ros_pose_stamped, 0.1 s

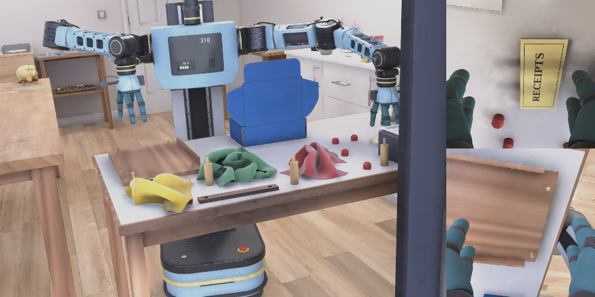R 399 -238 141, 0 0 -100, -93 -36 0, 112, tips 19 -66 131, 19 66 131, -19 66 131, -19 -66 131. L 499 563 46, 0 -1 -100, 100 -2 0, 112, tips 19 66 131, 19 -66 131, -19 -66 131, -19 66 131. Base. Camera 2062 -114 491, -96 9 -28, 12 99 -7
right_pose: {position: {x: 0.3988, y: -0.2380, z: 0.1413}, orientation: {x: -0.824, y: 0.567, z: 0.001, w: 0.001}}
right_gripper: {position: 0.1117}
right_thumb: {thumb_x: 0.0186, thumb_y: -0.0661, thumb_z: 0.1311}
right_index: {index_x: 0.0186, index_y: 0.0660, index_z: 0.1313}
right_middle: {middle_x: -0.0186, middle_y: 0.0663, middle_z: 0.1308}
right_ring: {ring_x: -0.0186, ring_y: -0.0660, ring_z: 0.1310}
left_pose: {position: {x: 0.4990, y: 0.5628, z: 0.0465}, orientation: {x: 0.712, y: 0.702, z: -0.003, w: 0.001}}
left_gripper: {position: 0.1117}
left_thumb: {thumb_x: 0.0188, thumb_y: 0.0659, thumb_z: 0.1310}
left_index: {index_x: 0.0186, index_y: -0.0660, index_z: 0.1312}
left_middle: {middle_x: -0.0186, middle_y: -0.0658, middle_z: 0.1312}
left_ring: {ring_x: -0.0186, ring_y: 0.0664, ring_z: 0.1312}
base: {forward: 0.0000, left: 0.0000, turn_left: 0.000}

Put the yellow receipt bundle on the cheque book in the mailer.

right_pose: {position: {x: 0.3986, y: -0.2380, z: 0.1413}, orientation: {x: -0.824, y: 0.567, z: 0.001, w: 0.001}}
right_thumb: {thumb_x: 0.0186, thumb_y: -0.0652, thumb_z: 0.1310}
right_index: {index_x: 0.0186, index_y: 0.0663, index_z: 0.1305}
right_middle: {middle_x: -0.0186, middle_y: 0.0662, middle_z: 0.1309}
right_ring: {ring_x: -0.0186, ring_y: -0.0658, ring_z: 0.1306}
left_pose: {position: {x: 0.5047, y: 0.5629, z: 0.0224}, orientation: {x: 0.712, y: 0.702, z: -0.002, w: 0.001}}
left_thumb: {thumb_x: 0.0187, thumb_y: 0.0659, thumb_z: 0.1310}
left_index: {index_x: 0.0186, index_y: -0.0659, index_z: 0.1313}
left_middle: {middle_x: -0.0186, middle_y: -0.0657, middle_z: 0.1313}
left_ring: {ring_x: -0.0186, ring_y: 0.0665, ring_z: 0.1312}
base: {forward: -0.0001, left: 0.0002, turn_left: 0.000}
